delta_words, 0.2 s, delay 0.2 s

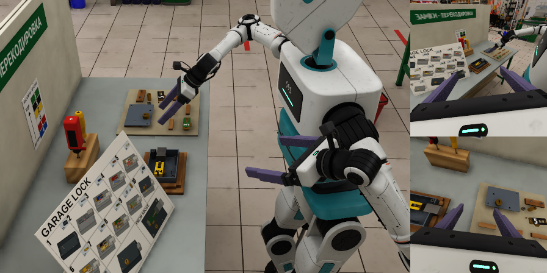R -159 957 1446, -64 77 -3, -5 0 100, 91. L 155 724 903, -64 41 65, 67 -13 73, 128. Base. Camera 1043, 0 59 81, 100 0 0

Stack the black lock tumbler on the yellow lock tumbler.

R left 6 down 5 away 98 ccw 2 tipleft 1 L right 0 tipaway 0 B500500500
